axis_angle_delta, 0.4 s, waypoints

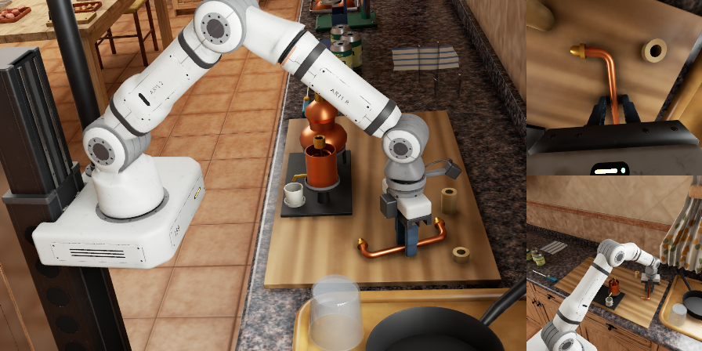R 663 -121 25, 0 0 -100, 43 -90 0, 29. Camera 683 -1153 784, -23 84 -50, 97 20 -11

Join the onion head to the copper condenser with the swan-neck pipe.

position: 0.0 0.0 0.0; rotation: -0.04 0.99 0.10 0.4; gripper: 0.7
